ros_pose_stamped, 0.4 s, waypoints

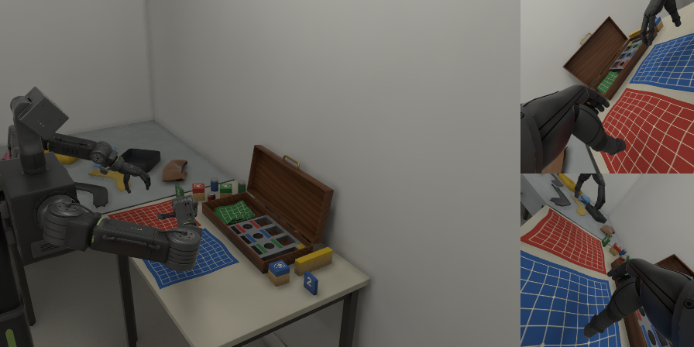R 503 2 117, 9 16 -98, 48 86 18, 81, tips 12 -11 103, 17 88 105, 3 90 105, -11 90 102, -24 88 86. L 447 308 156, 16 -8 -98, -89 41 -18, 60, tips 13 -3 104, 18 -76 105, 3 -76 105, -11 -76 102, -23 -77 91. Base. Camera -119 -1412 1048, 50 75 -42, 84 -55 2
right_pose: {position: {x: 0.5033, y: 0.0017, z: 0.1173}, orientation: {x: 0.250, y: 0.964, z: 0.087, w: 0.023}}
right_gripper: {position: 0.0806}
right_thumb: {thumb_x: 0.0123, thumb_y: -0.0105, thumb_z: 0.1032}
right_index: {index_x: 0.0174, index_y: 0.0881, index_z: 0.1046}
right_middle: {middle_x: 0.0034, middle_y: 0.0901, middle_z: 0.1052}
right_ring: {ring_x: -0.0106, ring_y: 0.0900, ring_z: 0.1023}
right_little: {little_x: -0.0237, little_y: 0.0879, little_z: 0.0857}
left_pose: {position: {x: 0.4470, y: 0.3081, z: 0.1561}, orientation: {x: -0.537, y: 0.839, z: -0.075, w: 0.047}}
left_gripper: {position: 0.0601}
left_thumb: {thumb_x: 0.0127, thumb_y: -0.0032, thumb_z: 0.1042}
left_index: {index_x: 0.0176, index_y: -0.0759, index_z: 0.1054}
left_middle: {middle_x: 0.0033, middle_y: -0.0760, middle_z: 0.1052}
left_ring: {ring_x: -0.0105, ring_y: -0.0764, ring_z: 0.1023}
left_little: {little_x: -0.0231, little_y: -0.0768, little_z: 0.0911}
base: {forward: 0.0000, left: 0.0000, turn_left: 0.000}

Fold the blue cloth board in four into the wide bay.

right_pose: {position: {x: 0.5022, y: -0.0279, z: 0.1056}, orientation: {x: 0.375, y: 0.924, z: 0.065, w: 0.020}}
right_gripper: {position: 0.0770}
right_thumb: {thumb_x: 0.0124, thumb_y: -0.0032, thumb_z: 0.1039}
right_index: {index_x: 0.0174, index_y: 0.0827, index_z: 0.1050}
right_middle: {middle_x: 0.0034, middle_y: 0.0827, middle_z: 0.1052}
right_ring: {ring_x: -0.0105, ring_y: 0.0829, ring_z: 0.1024}
right_little: {little_x: -0.0236, little_y: 0.0848, little_z: 0.0878}
left_pose: {position: {x: 0.4637, y: 0.2569, z: 0.1355}, orientation: {x: -0.571, y: 0.818, z: -0.062, w: 0.040}}
left_gripper: {position: 0.0478}
left_thumb: {thumb_x: 0.0127, thumb_y: -0.0150, thumb_z: 0.1042}
left_index: {index_x: 0.0177, index_y: -0.0703, index_z: 0.1054}
left_middle: {middle_x: 0.0033, middle_y: -0.0725, middle_z: 0.1052}
left_ring: {ring_x: -0.0105, ring_y: -0.0720, ring_z: 0.1023}
left_little: {little_x: -0.0227, little_y: -0.0735, little_z: 0.0918}
base: {forward: -0.0001, left: -0.0001, turn_left: 0.000}
